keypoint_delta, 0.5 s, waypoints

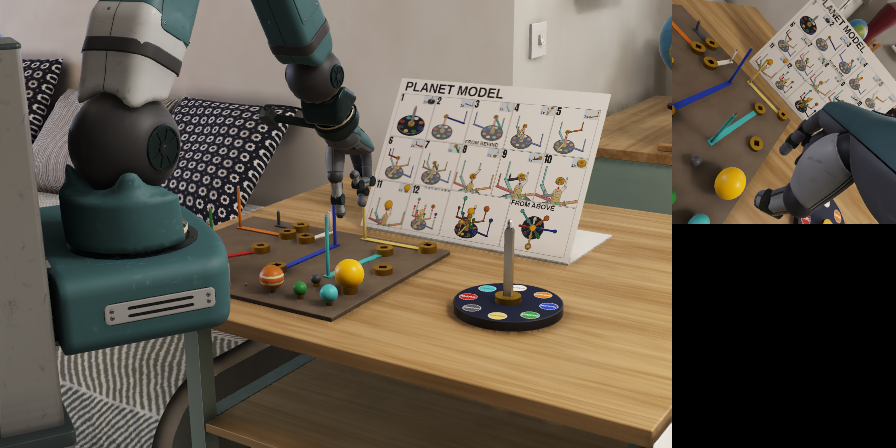R 13 399 1447, 1 100 -1, 51 1 86, 31, tips 15 14 124, 15 78 125, 6 44 74. Base. Camera 1372, -1 29 96, 100 3 0

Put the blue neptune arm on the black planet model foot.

R392576596514500503486499504t500501500i500501500m500500500 B500500500
